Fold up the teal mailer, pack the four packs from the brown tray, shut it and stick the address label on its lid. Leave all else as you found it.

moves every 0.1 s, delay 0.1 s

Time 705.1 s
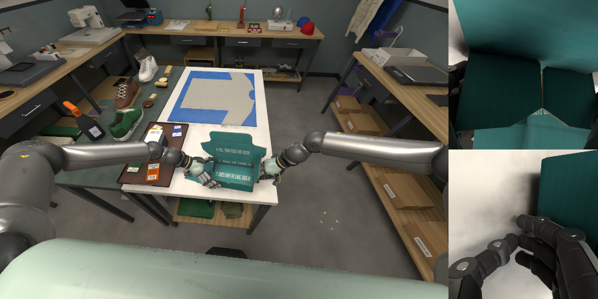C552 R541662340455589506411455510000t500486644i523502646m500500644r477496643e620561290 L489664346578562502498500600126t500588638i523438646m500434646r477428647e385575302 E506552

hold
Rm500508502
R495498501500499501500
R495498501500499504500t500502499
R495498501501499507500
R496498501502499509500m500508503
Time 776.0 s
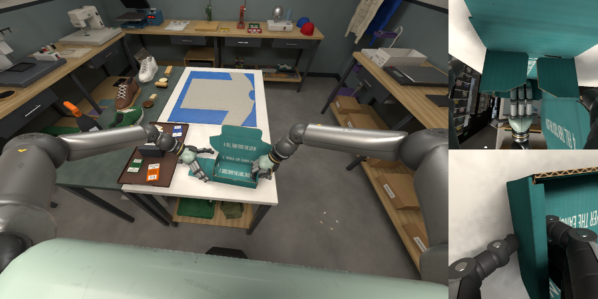C552 R540667345465594498409466522005t500487643i523510645m500509646r477509646e609562299 L480657354578561489514500599126t500577641i523428646m500413640r477414641e387572305 E506552

R501500499
R501500499
hold
hold
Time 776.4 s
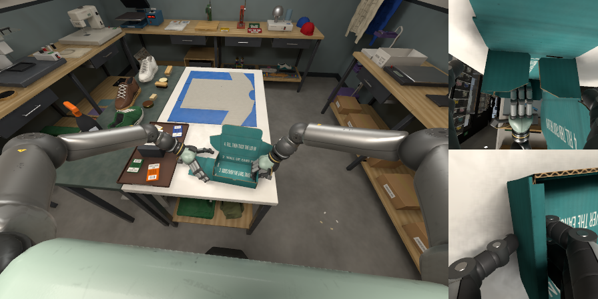C552 R539667345465594498408466522005t500487643i523510645m500509646r477509646e609562299 L480657354578561489514500599126t500577641i523428646m500413640r477414641e387572305 E506552

R501501498 L506504500
R501502498 L512509502499499500500
Rt500504499 L506504501
L493494498
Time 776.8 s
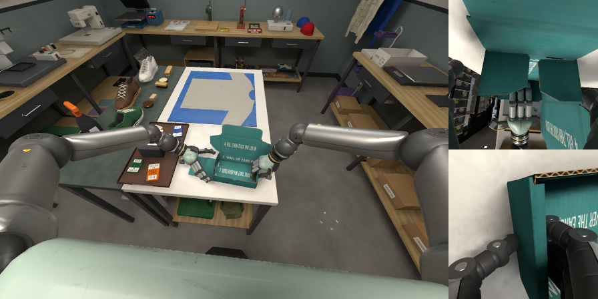C552 R540667345465594498409466522005t500487643i523510645m500509646r477509646e609562299 L482659354578561489513501599126t500577641i523428646m500413640r477414641e389574306 E506552

L489490496
hold
hold
hold
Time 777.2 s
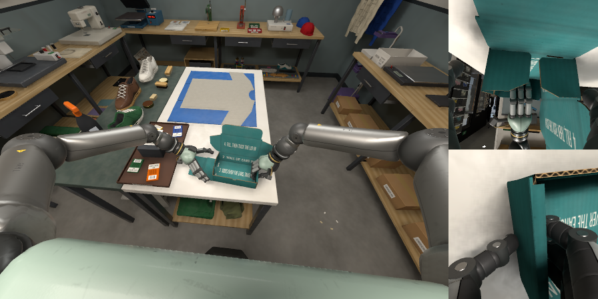C552 R540667345465594498409466522005t500487643i523510645m500509646r477509646e609562299 L479657354578561489513501599126t500577641i523428646m500413640r477414641e386572304 E506552

R501502498 L500493485500499504500t500505498i500502500m500507503r500509504
Rt500504500i500494497 L500486470501499507500t500510497i500506501m500511506r500513506
L503481460502497509500t500506499i500509501m500513506r500514505
L511481457502496510500t500499502i500511500m500512504r500513503
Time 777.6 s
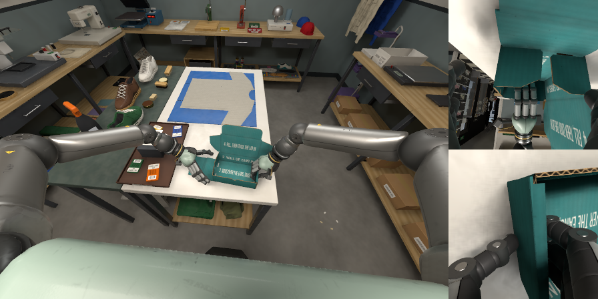C552 R539667345465594498409466522005t500486643i523510645m500509646r477509646e609562299 L479654347575565490512501599126t500581640i523431646m500419643r477421644e382570301 E506552

L527484461502495510500t500492505i500511500m500512502r500510501
L541489469501494509500t500489505i500511500m500510500r500510500
L550492473500494508500t500488504i500511500m500510500r500510500e528503526
L552494476500494508500t500488502i500505500m500510500r500510500
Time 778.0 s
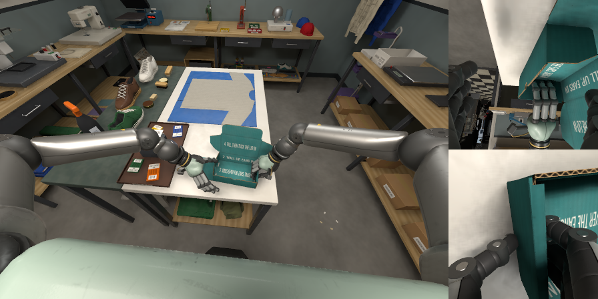C552 R540667346465594498409466522005t500486644i523510645m500509646r477509646e609562299 L490648332566575498504500600126t500579643i523444647m500434647r477435647e380568300 E506552

L552496481500493507500t500488501i500505500m500510500r500511500
L553498483500493506500t500488500m500511500r500510500
L552500486500494505500t500489500m500505500r500504500
L551501489500495504500t500489500m500505500r500504500e557506525
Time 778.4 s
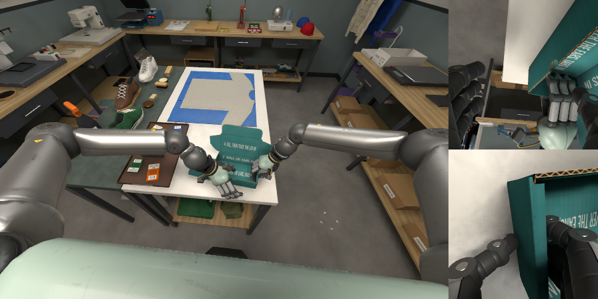C552 R539667345465594498409466522005t500486644i523510645m500509646r477509646e609562299 L512647324558582504494500600101t500565645i523451647m500446647r477448647e398571313 E506552

L544502492500495503500t500489500m500504500e551502519
L538502493500496502500t500498500i500502500m500502500e545503513
L526504496500497502500t500489501i500507500m500508500r500508500
L517506498t500499500i500499500m500501500r500501500
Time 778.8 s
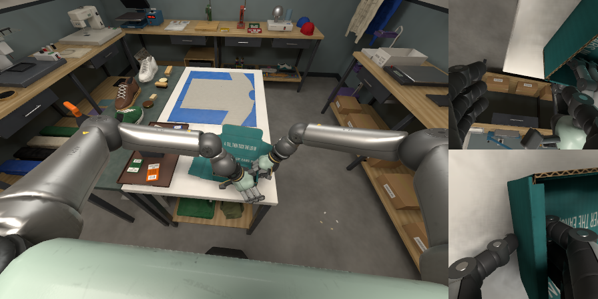C552 R539667345465593498409466522005t500486644i523510645m500509646r477509646e609562299 L531648320553584507487500599085t500554645i523452647m500451647r477452647e420573322 E506552

L508504499t500496499i500498500r500499500
hold
hold
hold
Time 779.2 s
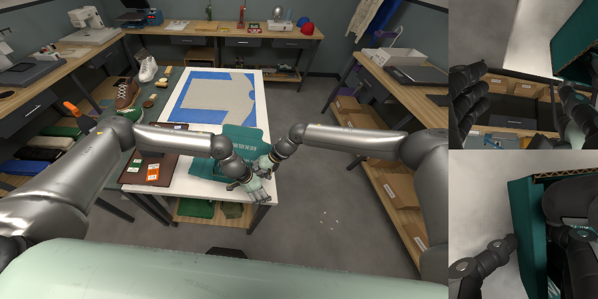C552 R539667345465593498409466522005t500486644i523510645m500509646r477509646e609562299 L536650320552585508485500599080t500551645i523453647m500453647r477453647e426574323 E506552

hold
hold
L498499499
hold
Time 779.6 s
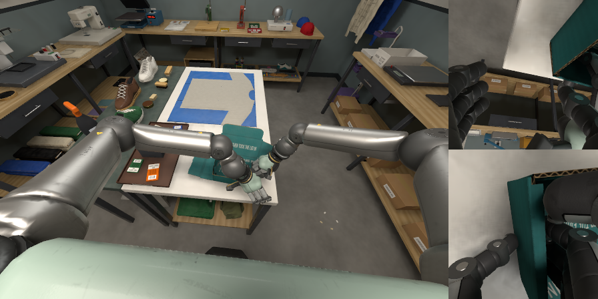C552 R539667345465594498409466522005t500486644i523510645m500509646r477509646e609562299 L536650320552585508485500599079t500550645i523452647m500453647r477452647e426574323 E506552

hold
hold
L501503499
L502506499
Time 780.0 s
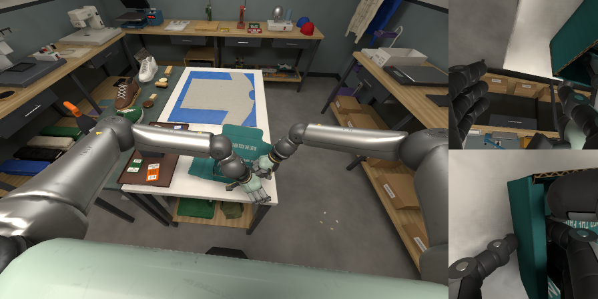C552 R539667345465594498409466522005t500486644i523510645m500509646r477509646e609562299 L536649320552585508485500599079t500550645i523452647m500452647r477452647e426574323 E506552

L502506499
L501505499
L500504499
L500504500
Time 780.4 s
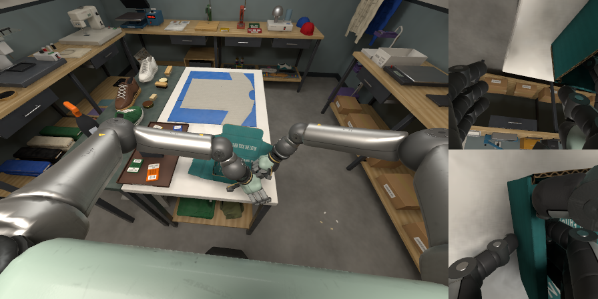C552 R539667345465594498409466522005t500486644i523510645m500509646r477509646e609562299 L537652320552585508485500599079t500550645i523452647m500452647r477452647e426576322 E506552

L500504500
L500505499
R500502498499500500500 L499506499
L499506499
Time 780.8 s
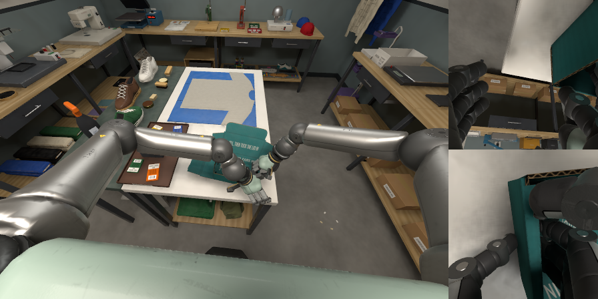C552 R539667346465594498409466522005t500486644i523509645m500509646r477508646e609562299 L537653320552585509485499599080t500550644i523452647m500452647r477452647e426577322 E506552

L500504499t500499501
L500502498
L500501498
hold
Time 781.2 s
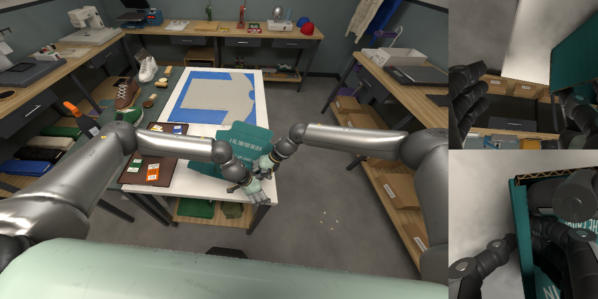C552 R540667345465594497409466522005t500485645i523508644m500508645r477508646e609562299 L537655320552585508485500599080t500550645i523452647m500452647r477452647e426578322 E506552

hold
L498496499500500498500
L498492500500500496500
L499490500501501494500t500498500
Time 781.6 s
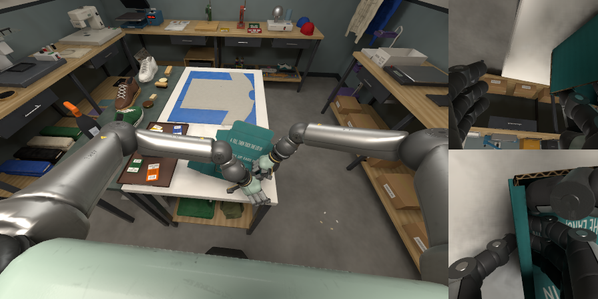C552 R539667345465594497409466522005t500485645i523508644m500508645r477508646e609562299 L536655320553584508485500599080t500550645i523452647m500452647r477452647e425578322 E506552

L501490499501501493500
L504493497501500493500t500500499
R500502498 L508496497501500493500
L509501497501500494500t500501500
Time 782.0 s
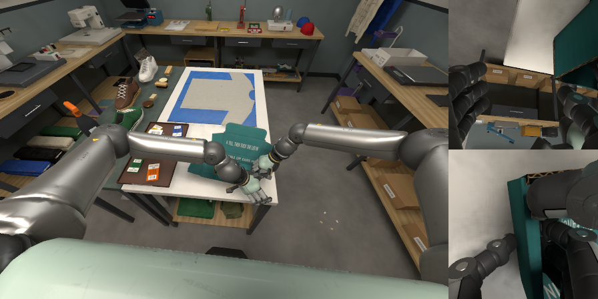C552 R539667345465594497409466522005t500485645i523509644m500508645r477508646e609562299 L538651320561579509485500599079t500549645i523452647m500452647r477452647e420579320 E506552

L507504498501500495500
L503507499
L500507499
L498504500
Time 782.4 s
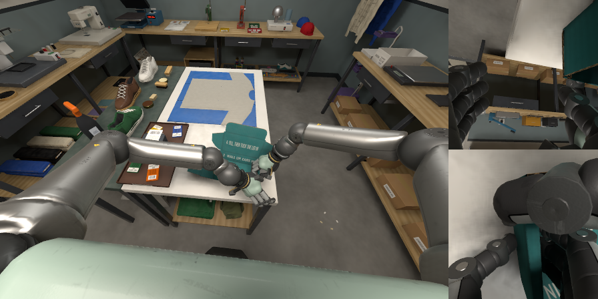C552 R539667345465594497409466522005t500485645i523509644m500508645r477508646e609562299 L541652319566575509486500599080t500550645i523452647m500452647r477452647e419583318 E506552

L495502500
L494500500
L494499499
L494499500
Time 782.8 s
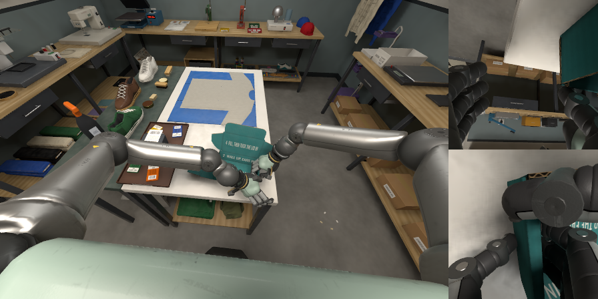C552 R539667345465594497409466522005t500485644i523509645m500508646r477508646e609562299 L539654319566575510485500599080t500550645i523452647m500452647r477452647e418584317 E506552

L495499500
hold
hold
L499500500
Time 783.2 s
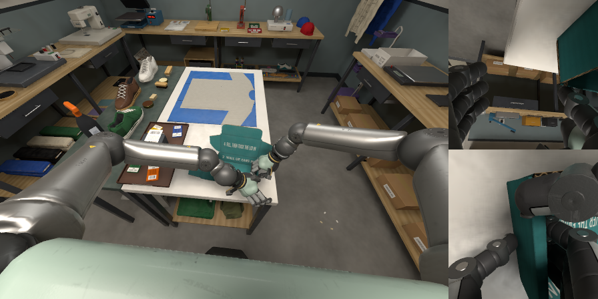C552 R539667345465594497409466522005t500486644i523510645m500509646r477508646e609562299 L538654320566574510486500599079t500549645i523452647m500452647r477452647e416583317 E506552

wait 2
L498499500
L497499500t500500499
Lt500501499
L497500499
hold
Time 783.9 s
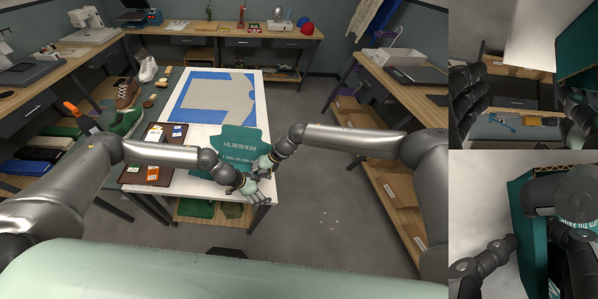C552 R539667345465593497409466522005t500486644i523510645m500509646r477509646e608562299 L537653320566574510486500599078t500549645i523452647m500452647r477452647e416583317 E506552

L498500499
Lt500502500
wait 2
L499501499
L499502499t500503501
L499504499
L499505499
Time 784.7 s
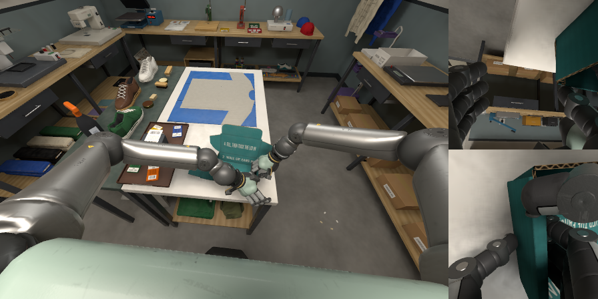C552 R539667345465594497409466522005t500486644i523510645m500509646r477508646e608562299 L537653320566574510486499599079t500549645i523452647m500452647r477452647e415583317 E506552

L498506500499499500500
L498508500
L498509500
L498510499
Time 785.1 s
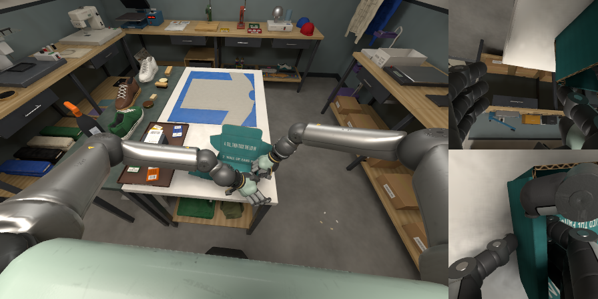C552 R539667346465594498409466522005t500486644i523510645m500509646r477508646e609562300 L537654320567574511486498599079t500549645i523452647m500452647r477452647e415584317 E506552

L497510499t500504500
hold
hold
R501501498t500504498i500495497m500496498r500496498 L497509500
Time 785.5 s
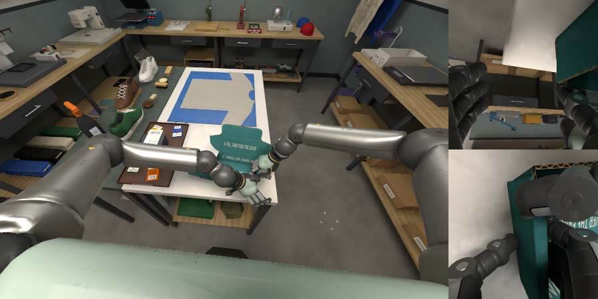C552 R539667346465593498409466522005t500486644i523510645m500509646r477509646e608562300 L537654320567573511486497599079t500550645i523452647m500452647r477452647e415584317 E506552

R501500498t500501499i500498499m500499499r500498499
Rt500499500i500501500m500501500r500501500
R501499499
R501496499t500499501
R500493499t500498501i500500499m500500499r500500499
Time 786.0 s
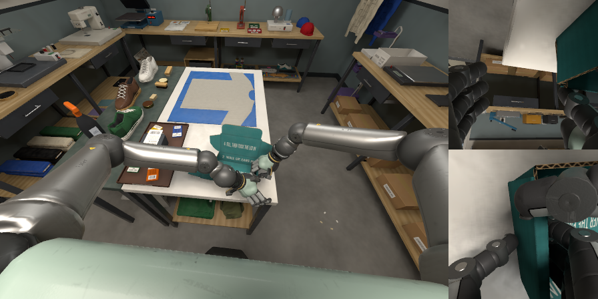C552 R539667346465594497409466522008t500485644i523512645m500511646r477511647e608562300 L538655320567573511486497599079t500550645i523452647m500452647r477452647e415584317 E506552

R500490499t500499500m500500499
R500488500
R500487500t500501500i500499500
R500489500t500501500
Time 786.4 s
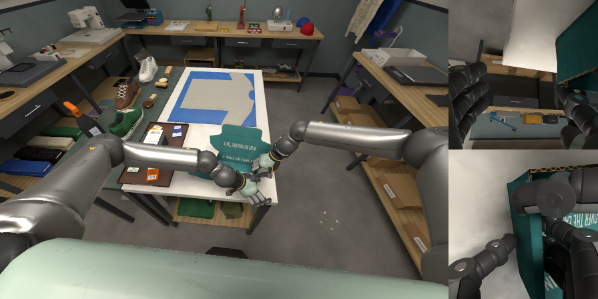C552 R539663346465594497409466522011t500484644i523513645m500512646r477512646e609561299 L538655320567573511486497599079t500550645i523452647m500452647r477452647e415584317 E506552

R500492499m500498500
R500494499r500498500
Ri500498499
Rr500497499
